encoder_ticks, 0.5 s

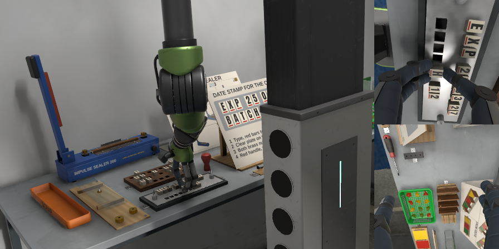R joints 42 64 22 -28 -115 -47, 528 -683 362, 0 0 -100, 100 0 0, 126, tips 0 -75 146, 12 74 147, -12 74 147. L joints -36 -17 86 -36 -40 -122, 342 82 29, 0 0 -100, 100 0 0, 15, tips 0 17 145, 12 -15 147, -12 -16 146. Torso joints 841. Base. Camera -760 778 605, 80 -53 -28, -57 -82 -9
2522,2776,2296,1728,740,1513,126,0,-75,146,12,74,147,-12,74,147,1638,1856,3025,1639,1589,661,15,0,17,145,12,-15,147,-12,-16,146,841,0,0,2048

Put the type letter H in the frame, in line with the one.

2522,2776,2296,1728,740,1513,126,0,-75,146,12,74,147,-12,74,147,1640,1858,3019,1637,1593,663,18,0,19,145,12,-17,147,-12,-18,146,841,0,0,2048
